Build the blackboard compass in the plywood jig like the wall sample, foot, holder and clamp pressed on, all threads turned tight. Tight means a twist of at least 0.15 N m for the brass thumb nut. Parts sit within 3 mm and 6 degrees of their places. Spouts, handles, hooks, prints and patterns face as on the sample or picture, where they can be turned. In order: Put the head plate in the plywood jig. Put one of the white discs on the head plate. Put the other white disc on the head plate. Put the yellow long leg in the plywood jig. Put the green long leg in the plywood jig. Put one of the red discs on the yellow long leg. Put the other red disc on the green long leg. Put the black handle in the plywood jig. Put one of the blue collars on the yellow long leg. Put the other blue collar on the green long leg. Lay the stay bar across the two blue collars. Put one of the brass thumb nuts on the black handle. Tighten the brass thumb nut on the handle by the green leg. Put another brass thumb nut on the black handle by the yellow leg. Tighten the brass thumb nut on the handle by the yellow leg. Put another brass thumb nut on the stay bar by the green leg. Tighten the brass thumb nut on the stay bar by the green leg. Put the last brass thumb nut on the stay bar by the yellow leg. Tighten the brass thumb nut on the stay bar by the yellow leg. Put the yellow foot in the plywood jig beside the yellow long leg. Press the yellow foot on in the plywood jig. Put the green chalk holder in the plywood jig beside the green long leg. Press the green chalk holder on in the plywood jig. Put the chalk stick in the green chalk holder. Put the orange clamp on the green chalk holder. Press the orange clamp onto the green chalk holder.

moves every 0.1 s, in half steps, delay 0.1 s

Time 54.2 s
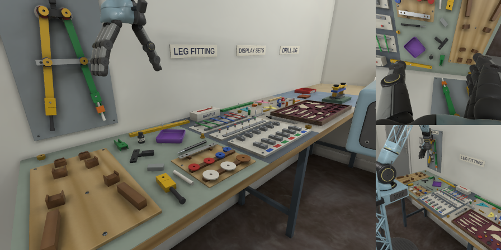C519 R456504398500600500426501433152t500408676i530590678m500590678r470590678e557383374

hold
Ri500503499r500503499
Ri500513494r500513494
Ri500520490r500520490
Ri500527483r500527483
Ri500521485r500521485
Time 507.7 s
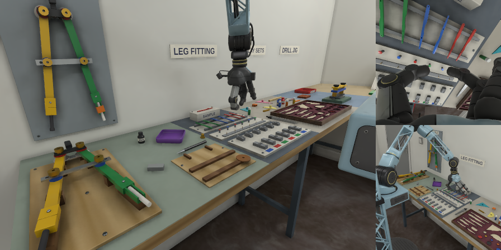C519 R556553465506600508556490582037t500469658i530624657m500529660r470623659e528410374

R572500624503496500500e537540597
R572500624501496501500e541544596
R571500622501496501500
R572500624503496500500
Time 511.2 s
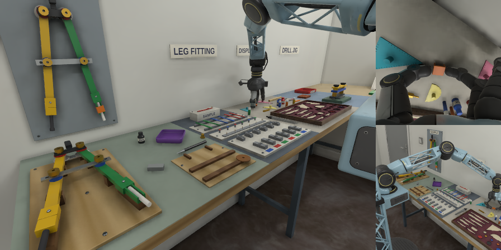C519 R601573542505600509548490587028t500473658i530624657m500524660r470622660e565457435

Rt500503500m500495500
Rt500500499i500499501m500498499
Rt500502498i500495504m500495497r500499500
Rt500504497i500493506m500491495r500495504
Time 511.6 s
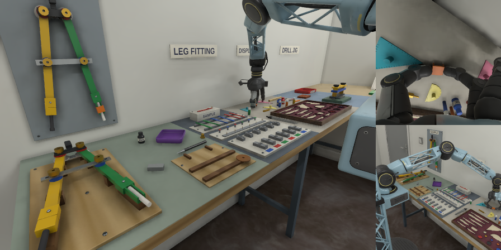C519 R601573542505599509548490587023t500474658i530624657m500521661r470622660e565457435

Ri500492506m500492496r500493506
R500492500t500506498i500492506m500491497r500494504
R500480500i500492506r500495503
R499458499i500492505r500495503
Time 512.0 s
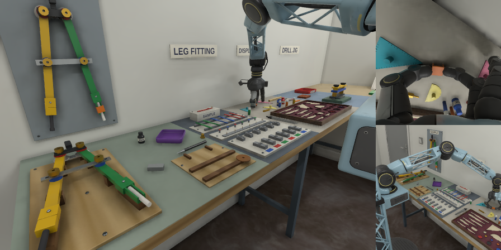C519 R601572542505599509548490587022t500475657i530615664m500519659r470613667e565457435

R494442492i500492505m500491496r500492505e487468485
R481432471i500492505r500492505
R465430447499502499500i500492505r500493504
R447440417i500492504
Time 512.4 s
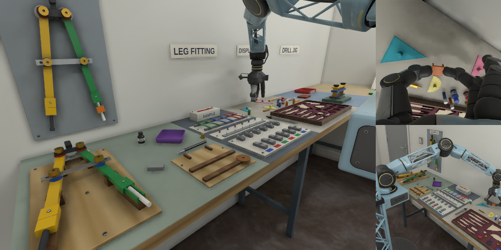C519 R599562540505599509548490587021t500475658i530606670m500519660r470604672e562449432

R432460395499504499500i500492504r500497501e427418418
R425480379499504499500e422426411
R422490377499504499500i500496502r500497501e427436409
R422498377497504500500r500496502e435442409
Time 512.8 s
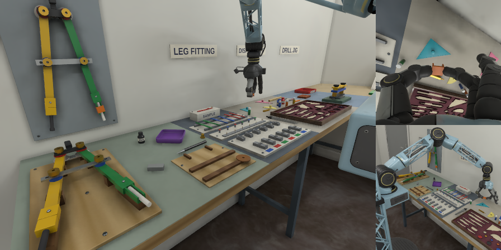C519 R587553520505599510550489586021t500475658i530597675m500519660r470599674e548433416

R422500377497506500500e441448409
R422500377e445452405
R423500378499504499500e449456403
R425500377499504499500e453458402
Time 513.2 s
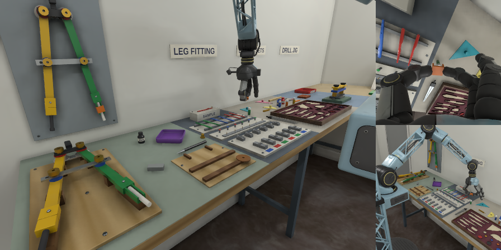C519 R571552495505599509553489584021t500475658i530595676m500519660r470596676e536421397

R423500375497506500500e458462400
R422500377497506500500
R422500379
R423502378499504499500e469472397
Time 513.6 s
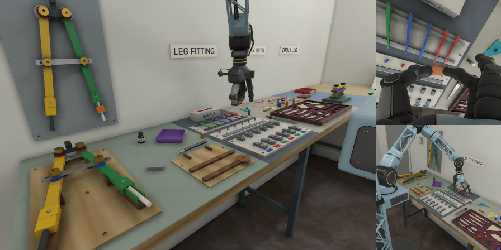C519 R553552467506599509557489582021t500475658i530595676m500519660r470595676e527410371

R423500378499504499500e470478393
R423500378499504499500e475482391
R425500379497504500500e483482391
R425500382497504500500e486486394
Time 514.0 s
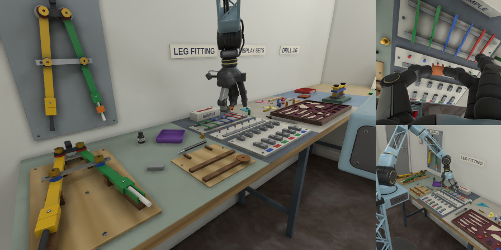C519 R538552442506599509559489580021t500475658i530595676m500519660r470595676e522405348

R425500385499504501500e489490394
R426500384500504500500e494492394
R429502384499504499500e499494395
R428500385497504500500e500498397
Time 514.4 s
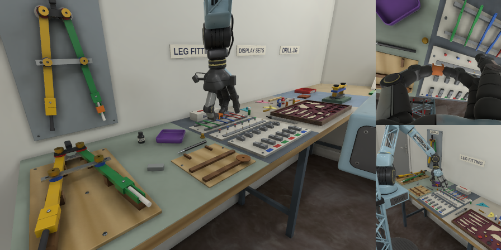C519 R522552418506599509561489578021t500475658i530595676m500519660r470595676e520403325

R428500385499504501500
R426500384499504501500
R425500379499504499500e510510395
R423500381499504499500e511514394
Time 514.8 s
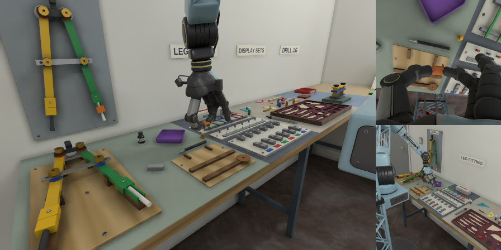C519 R509552397506599509563489577021t500475658i530595676m500519660r470595676e521404309

R423500378499504501500e516516398
R425500379499504501500e520516405
R425500379499504501500e520520411
R423502378499504501500e520522413
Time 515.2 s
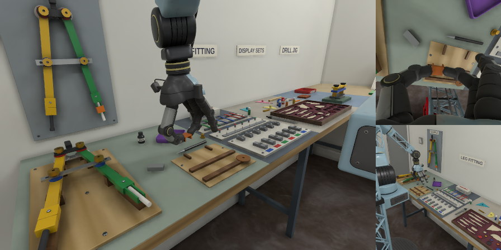C519 R493552372507599508566489574021t500475658i530595676m500519660r470595676e524407287

R423500381499504501500e520524419
R431500388497504500500e517526430
R438500400
R448506419499502501500
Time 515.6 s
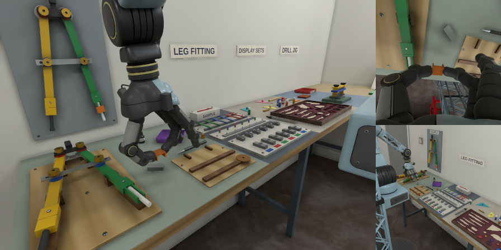C519 R476552345508599508569489572021t500475658i530595676m500519660r470595676e529414267

R460512435499502501500
R474516461
R487518482
R497514494
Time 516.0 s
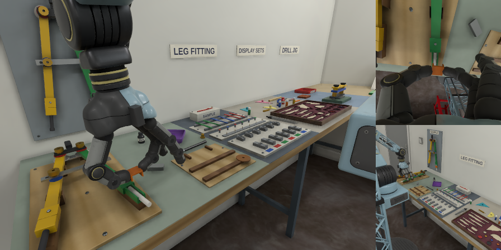C519 R469554334508599508569489571021t500475658i530595676m500519660r470595676e530417262

hold
hold
hold
hold
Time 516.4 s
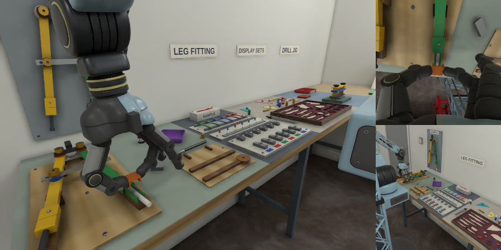C519 R469556333507599507569490571021t500475658i530595676m500519660r470595676e529418262

R500504503499498501500
R500510503500494503500
R503518506499488504500
R504524504496486504500
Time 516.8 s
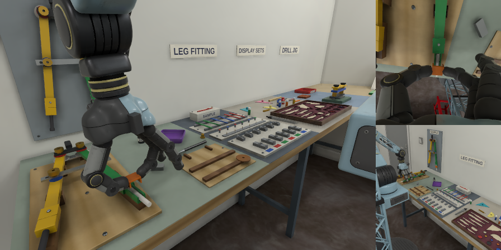C519 R469558333506600507567491573021t500475658i530595676m500519660r470595676e528417264

R503524506497490503500e490502513
R500520503e490510502
R500516497e493510499
R500512500e494506500
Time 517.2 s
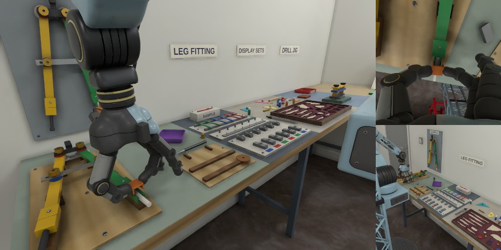C519 R469562334504600506563493577021t500475658i530595676m500519660r470595676e526418266

R501512501e494506500
R500510500e494506500
R500506500e497504500
R501502501
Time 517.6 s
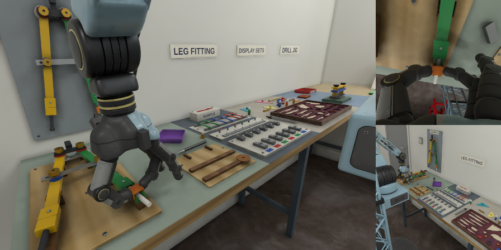C519 R469565334504600506563493577021t500475658i530595676m500519660r470595676e525419266

hold
hold
Rt500505498m500493497r500499500
Rt500502499m500498499
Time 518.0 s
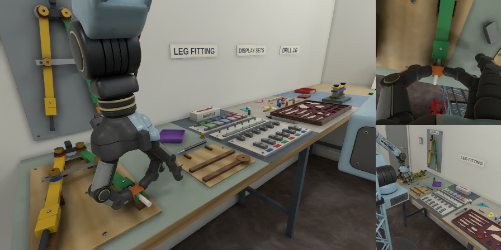C519 R469565334504600506563493577021t500475658i530595676m500519660r470595676e525419266

Rt500499500m500501500r500501500
Rr500501500
Rt500499500
Rt500499500m500501500
Rt500497500m500503500
Rt500496500m500503500
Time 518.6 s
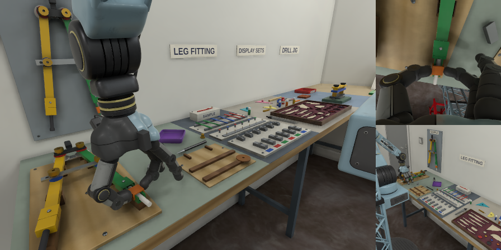C519 R469565334504600506563493577025t500473658i530595676m500521660r470596676e525419266

hold
Rt500499500i500514492m500502500r500514492
Rt500501500i500517491r500517490
Ri500517490r500516490
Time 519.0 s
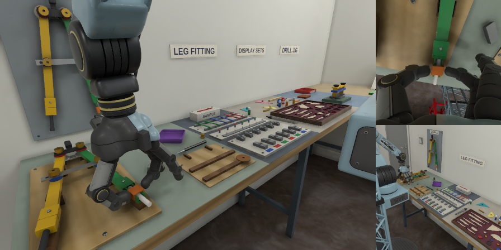C519 R469565334504600506563493577031t500470658i530602673m500525660r470603673e525419266

Ri500514490m500501500r500516489
Ri500513490r500513490
R500500500499500501500t500501500
R500498500497504503500i500506495r500503497
